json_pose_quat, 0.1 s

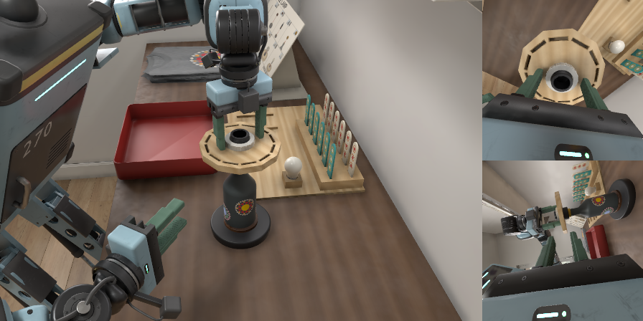R 434 -174 230, 28 96 -1, 0 -1 -100, 30. L 496 34 252, 1 -1 -100, 78 63 1, 74. Base. Camera 633 -608 695, -16 78 -61, 98 20 -1
{"right": {"position": [0.434, -0.174, 0.230], "rotation": [0.697, -0.703, 0.099, -0.102], "gripper": 0.030}, "left": {"position": [0.496, 0.034, 0.252], "rotation": [0.006, 0.429, 0.903, 0.000], "gripper": 0.074}, "base": [0.000, 0.000, 0.000]}

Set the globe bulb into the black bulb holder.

{"right": {"position": [0.434, -0.175, 0.229]}, "left": {"position": [0.496, 0.034, 0.255]}}
